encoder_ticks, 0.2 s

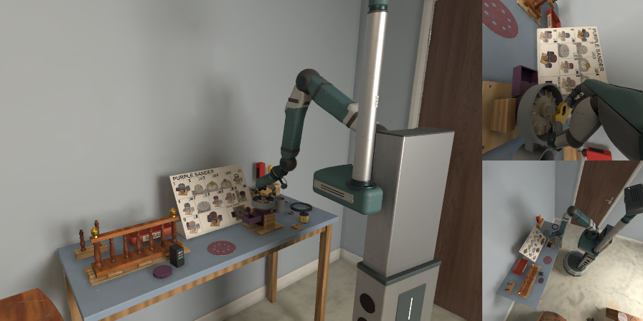R joints -18 48 125 -38 -41, 538 145 163, 36 -30 -89, 65 76 1, 25, tips 16 20 107, 17 74 107, 6 45 63. Torso joints 819. Base. Camera -699 892 684, 87 -43 -23, -45 -90 0
1843,2596,3467,1614,1585,25,16,20,107,17,74,107,6,45,63,819,0,0,2048

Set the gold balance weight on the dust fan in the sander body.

1841,2598,3466,1618,1578,10,16,25,106,17,69,106,6,45,63,819,0,0,2048
